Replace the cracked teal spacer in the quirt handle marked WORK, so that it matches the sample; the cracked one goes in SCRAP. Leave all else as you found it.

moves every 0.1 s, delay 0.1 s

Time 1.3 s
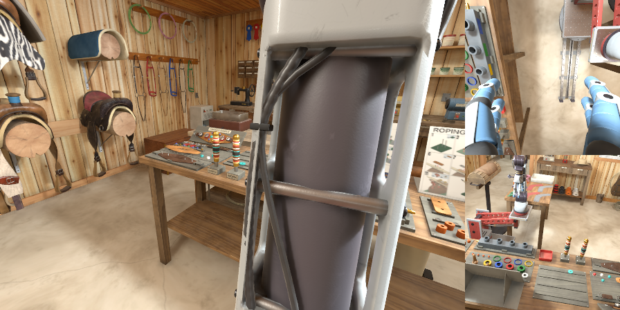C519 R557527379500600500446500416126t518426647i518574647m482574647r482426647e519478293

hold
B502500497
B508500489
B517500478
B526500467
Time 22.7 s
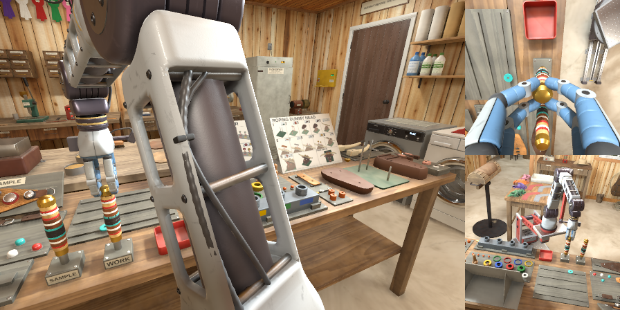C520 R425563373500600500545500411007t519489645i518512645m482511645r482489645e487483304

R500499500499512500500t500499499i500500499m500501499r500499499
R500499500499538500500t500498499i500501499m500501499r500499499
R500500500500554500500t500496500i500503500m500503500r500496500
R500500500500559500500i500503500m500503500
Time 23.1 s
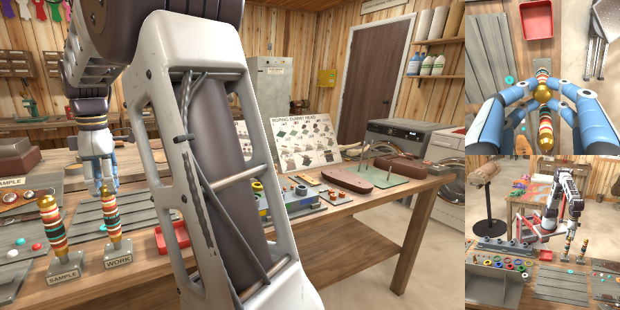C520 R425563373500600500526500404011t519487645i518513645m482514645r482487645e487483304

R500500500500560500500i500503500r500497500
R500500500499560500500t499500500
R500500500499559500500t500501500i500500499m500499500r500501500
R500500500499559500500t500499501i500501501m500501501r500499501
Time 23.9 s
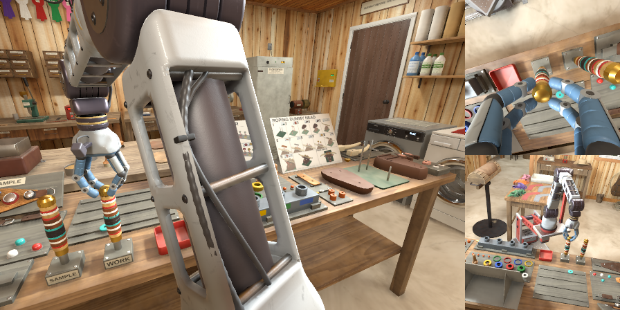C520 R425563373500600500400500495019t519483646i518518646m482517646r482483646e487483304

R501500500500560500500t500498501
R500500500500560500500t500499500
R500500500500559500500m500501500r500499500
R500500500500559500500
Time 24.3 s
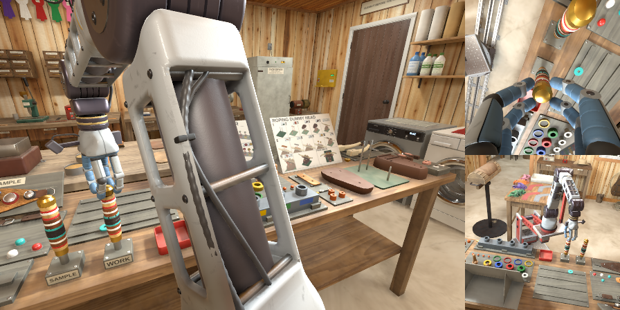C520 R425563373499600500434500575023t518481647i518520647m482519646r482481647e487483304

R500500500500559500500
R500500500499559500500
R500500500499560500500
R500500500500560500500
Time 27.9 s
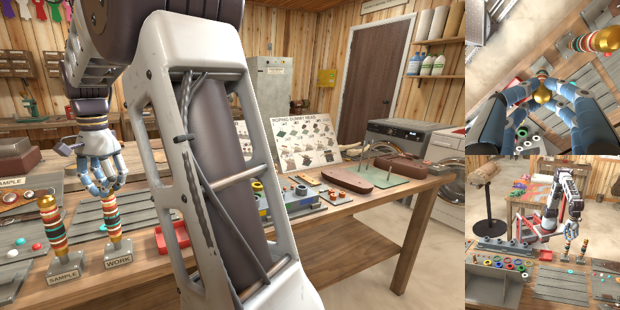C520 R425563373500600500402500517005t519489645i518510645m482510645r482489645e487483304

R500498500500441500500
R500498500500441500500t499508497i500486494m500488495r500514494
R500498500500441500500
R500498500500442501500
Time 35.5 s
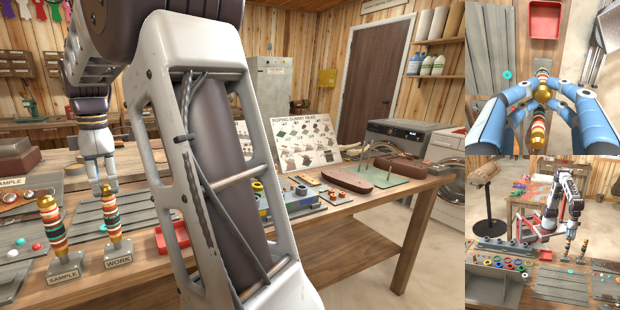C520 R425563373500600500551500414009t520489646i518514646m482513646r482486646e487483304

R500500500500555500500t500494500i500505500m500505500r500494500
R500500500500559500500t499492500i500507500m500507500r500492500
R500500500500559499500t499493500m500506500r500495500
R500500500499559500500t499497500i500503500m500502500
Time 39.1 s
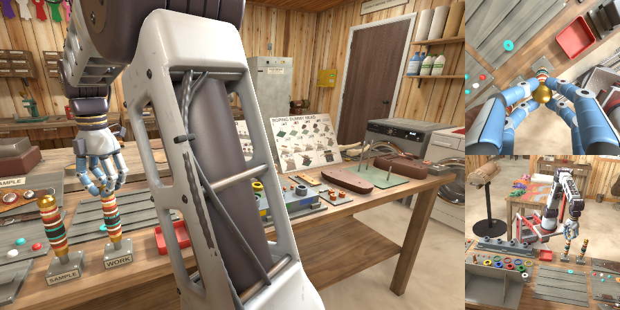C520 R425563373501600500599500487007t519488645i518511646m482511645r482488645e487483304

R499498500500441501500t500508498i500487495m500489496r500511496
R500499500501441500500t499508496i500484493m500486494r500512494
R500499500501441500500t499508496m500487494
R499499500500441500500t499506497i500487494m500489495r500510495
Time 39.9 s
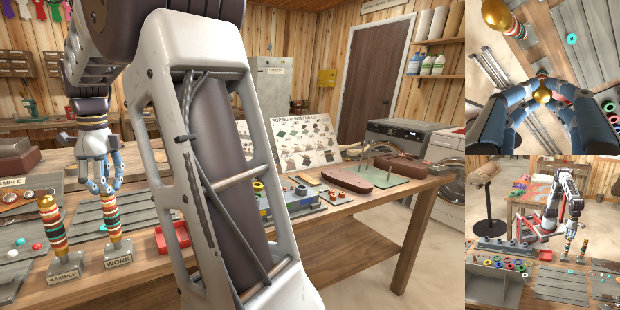C520 R425563373499600500493500600006t519489645i518511646m482511645r482489645e487483303

R500498500500441500500
R500499500500441500500
R500499500501441500500t500507496i500487494m500489495r500511495
R500499500501441500500t500507497i500488495m500490496r500510496
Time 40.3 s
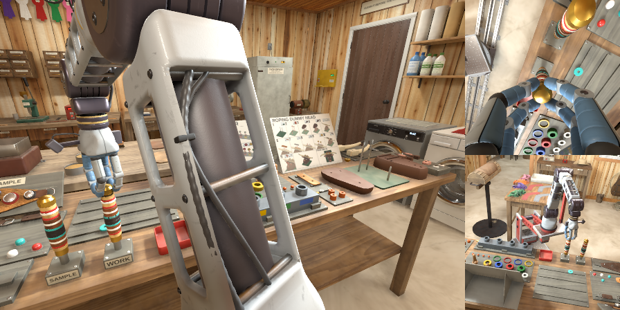C520 R425563373499600499419500558006t519489646i518510646m482510645r482489645e487483304

R500499500500441500500
R500498500500441500500t499507497i500487494m500489495r500511495
R500499500500441500500t499508497i500486494r500512495
R500499500500441500500
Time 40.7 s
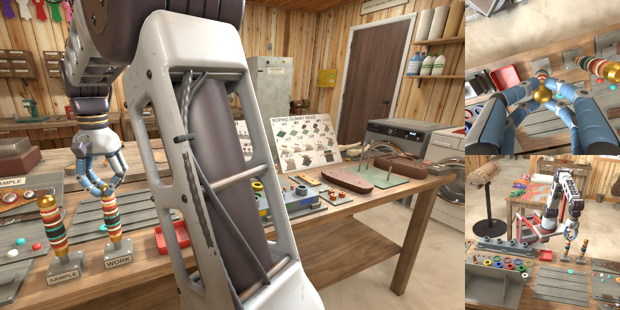C520 R425563373500600499404500473006t519489645i518511646m482510645r482489645e487483304

R500498500501442500500
R500499500501442500500
R500499500500441500500t499507497i501487494m501490496r501510496
R500499500500441500500t499506497i501488495m501491496r501509496
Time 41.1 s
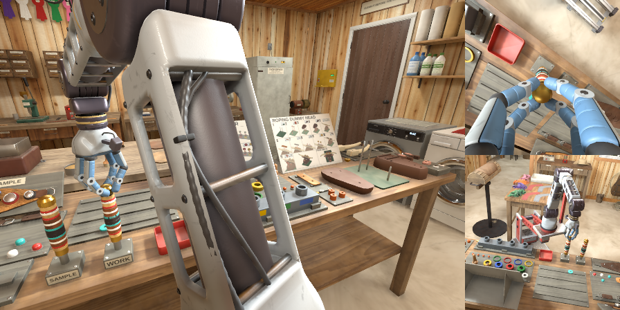C520 R425563373500600500459500409005t519489645i518511646m482510645r482489645e487483304

R500499500500441500500t499505498i501489496m501492497r501508497
R500499500500453500500t500503499i500495498m500496499r500504499
R500499500500472500500t500501500i500499500m500499500r500501500
R500499500500486501500t500499500i500501500m500500499r500499500
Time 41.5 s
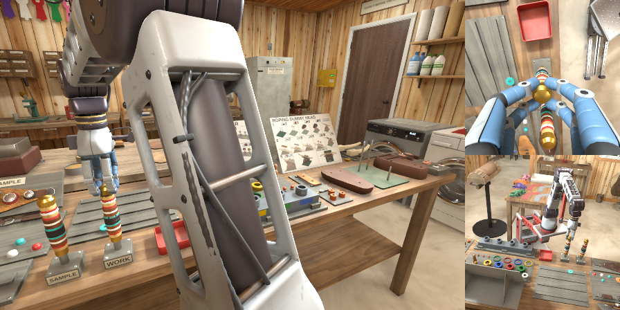C520 R425563373501600500538499408006t519489646i518511646m482511646r482488646e487483304

R500499500500493501500m500501500
R500499500500512500500i500500499r500499499
R500500500500537499500t500498499i500501499m500501499r500499499
R500500500500553500500t500495500i500506500m500505500r500495500
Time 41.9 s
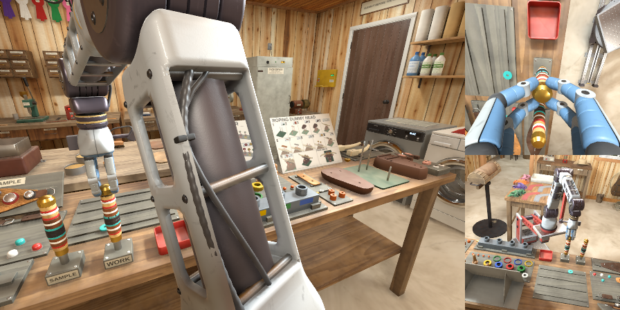C520 R425563373500600500543500410010t519487646i518513646m482513646r482487646e487483304

R500499500500558500500t499493500i500508500m500507500r500493501
R500499500500558500500t499494501i500508500m500508500r500492501
R500501500499558500500t499498501i500503501m500504501r500497501
R500500500499558500500
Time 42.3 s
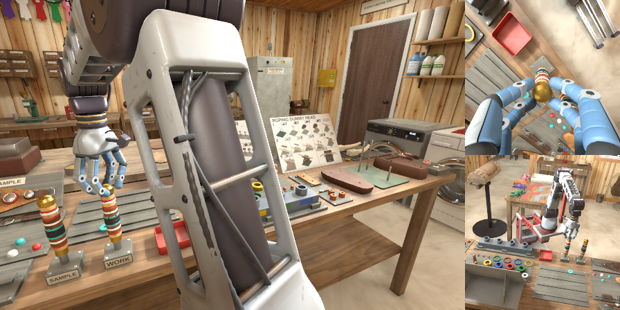C520 R425562373500600500463500407023t518480646i518520646m482519646r482481646e487483304

R500500501500558500500i500499500m500499500
R500500500500558500500m500499500
R500500500500558500500
R500500500499558500500
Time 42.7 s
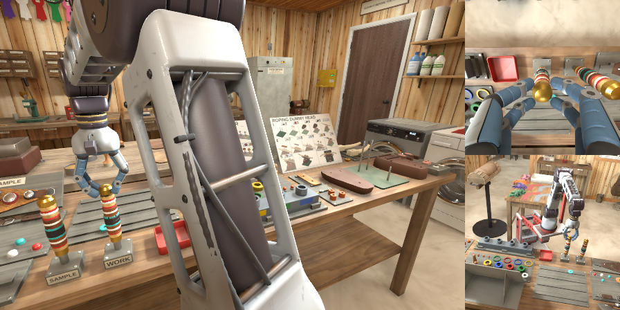C520 R425562373500600500405500469023t518480647i518520647m482520647r482480647e487483304

R500500500499558500500
R500500500500558500500
R500500500500558500500
R500500500500558500500
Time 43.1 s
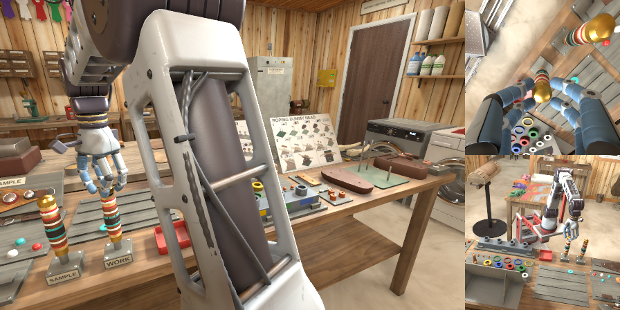C520 R425562373500600500415500553023t518480647i518520646m482520647r482480647e487483304

R500501500499558500500
R500500500499558500500
R500500500500558500500
R500500500500558500500
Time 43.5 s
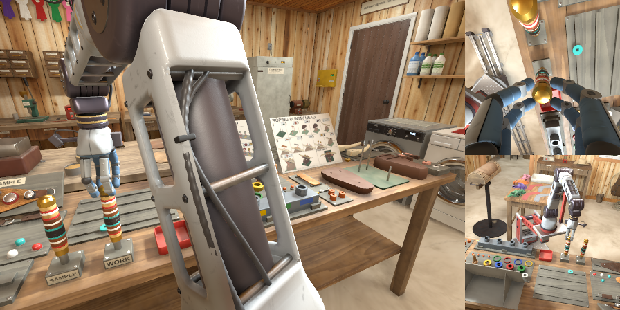C520 R425563373499600500486500599023t518480647i518520646m482520647r482480647e487483304

R500500500500558500500
R500500500500558500500
R500500499500558500500
R500500500499558500500
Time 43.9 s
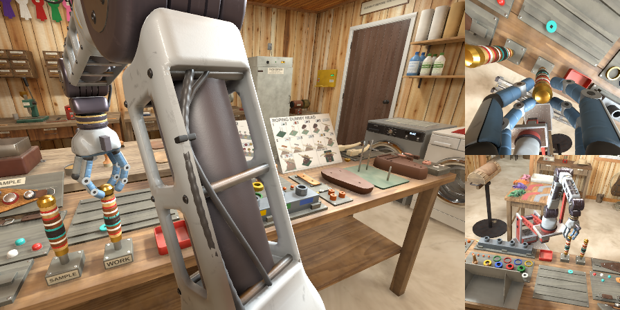C520 R425563373500600501567500574023t518480647i518520646m482520647r482480647e487483303

R500500500499558500500t500501500
R500500500500545500500t500504500i500497500m500496500r500504500
R500500500500524500500t500505500i500496500m500495500r500505500
R500500500500509500500t500505500i500496500m500495500r500505500
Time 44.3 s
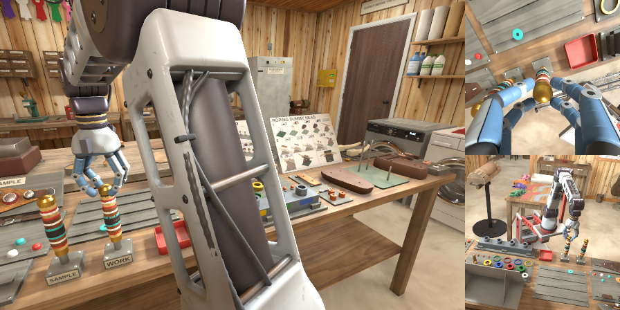C520 R425563373500600500600500504022t518482647i518519646m482519647r482481647e487483303

R500500500500503500500t500504500i500495500m500495500r500505500
Rt500502499i500498499m500498499r500502499
Rt500505498i500494498m500492497r500507497
Rt500508496i500490496m500488495r500511495
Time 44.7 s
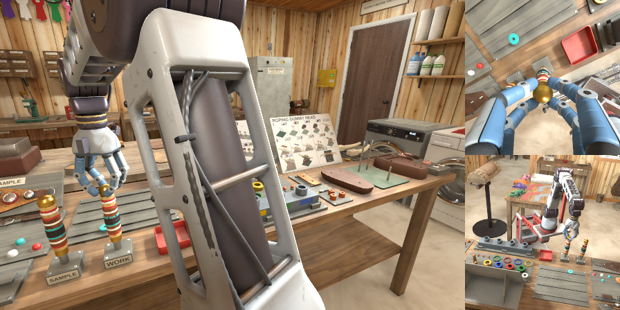C520 R425563373500600500600500495013t518486647i518515646m482515647r482486646e487483303

R500500500500484500500r500510496
R500499500500461500500t500508497i500490497m500489496r500509497
R500499500500446500500i500490496r500510496
R500499500501442500500m500489496
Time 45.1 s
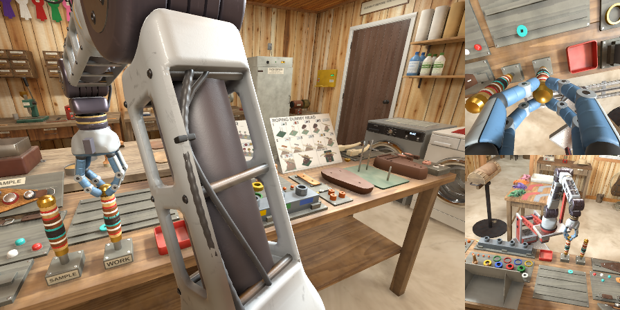C520 R425563373500600500594500533007t519489645i518512645m482512646r482489645e487483303

R500498500501441500500t500508497i500489495m500488495r500511495
R500498500500441500500i500488494m500487494r500513494
R500498500500441500500t500509496i500487494m500487494
R500498500500442500500
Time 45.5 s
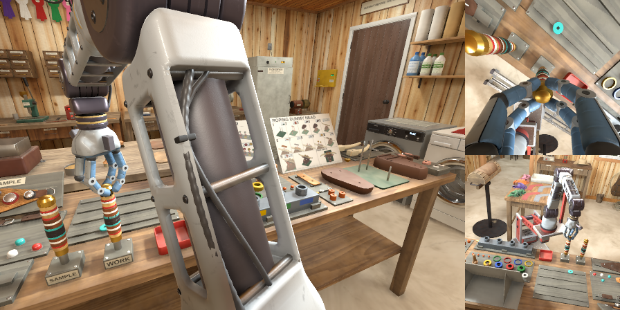C520 R425563373500600500535500594005t519490645i518512645m482511645r482489645e487483303

R500498500500442500500i500488495
R500498500500441500500
R500497500500441501500
R499497500500441501500
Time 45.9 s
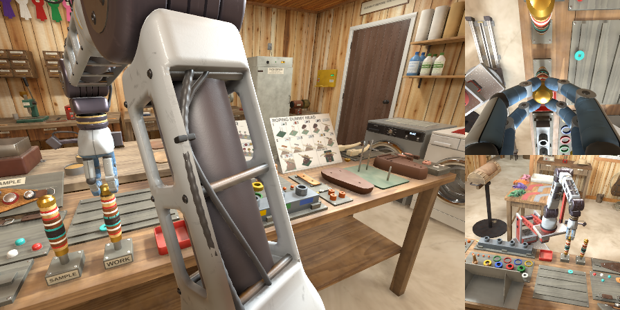C520 R425563373500600500450500586005t519491645i518511645m482511645r482489645e487483304

R499497500500441500500
R500497500501441500500
R500497500501441500500
R500497500500441500500
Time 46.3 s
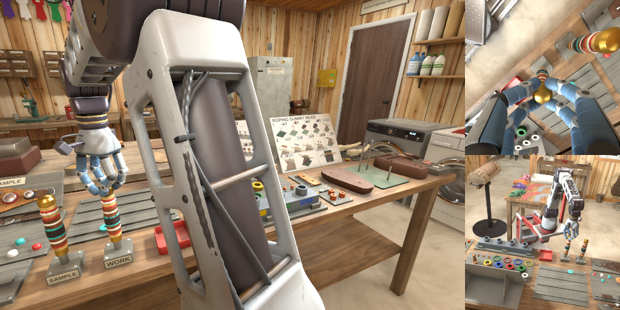C520 R425563373500600500401500516005t520491645i518511645m482511645r482489645e487483304

R500497500500441500500
R500497500500441500500
R500497500500441500500
R500498500500442500500t499508497i500487495m500487495r500513495
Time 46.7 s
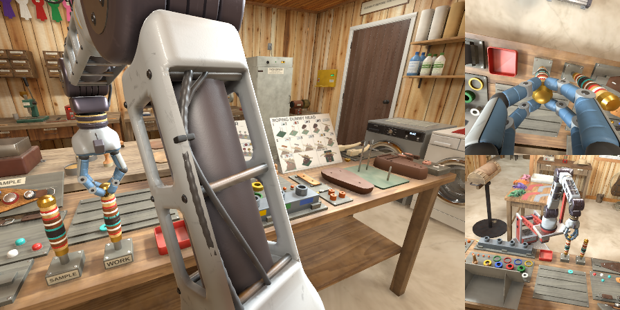C520 R425562373500600500425500433004t520491645i518511645m482510645r482490645e487483304

R500500500500442500500
R500500499500441500500
R500500500500441500500
R500499500501442500500
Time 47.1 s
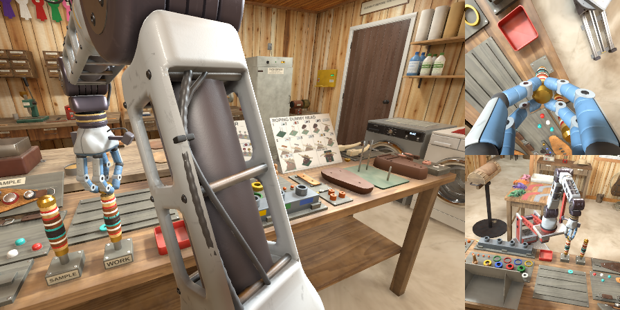C520 R425562373501600500504499400003t520491645i518511645m482509645r482490645e487483304

R500499500501457500500
R500499500500480500500
hold
R500500500
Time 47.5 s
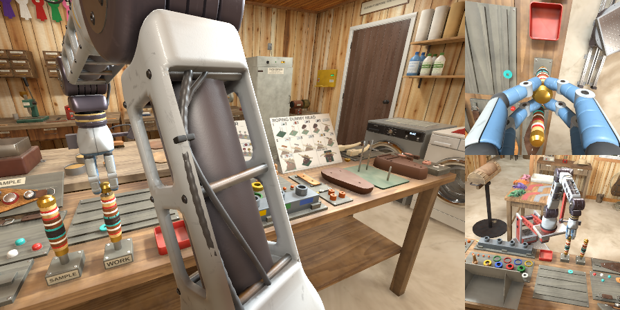C520 R425562373501600500552500414003t520491645i518511645m482509645r482490645e487483304

hold
R500494501500503500500
R500484504500508500500
R498483516500516500500
R495491532500524500500
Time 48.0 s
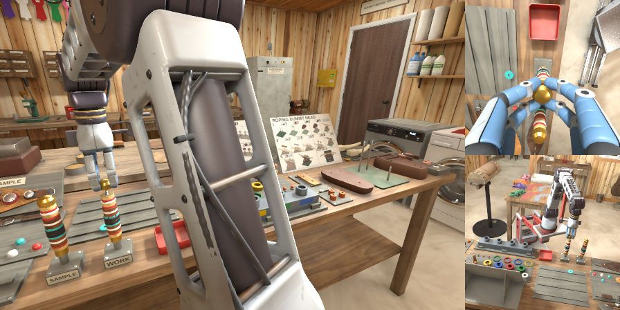C520 R425559374501600500547500412003t520491645i518511645m482509645r482490645e487483304

R493502545500530500500
R493511552500535500500
R493523551500537500500
R494533545500538500500
